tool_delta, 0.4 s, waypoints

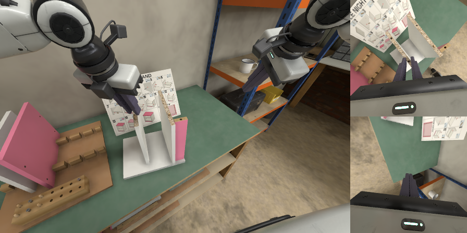R 249 229 387, 2 87 49, -19 -47 86, 0. L -133 265 312, 8 94 34, 97 0 -23, 16. Base. Head -15 43. Camera 591, 0 69 73, 100 0 0

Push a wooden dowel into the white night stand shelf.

R500500500500500500505 L500500500500500500484 B500500500
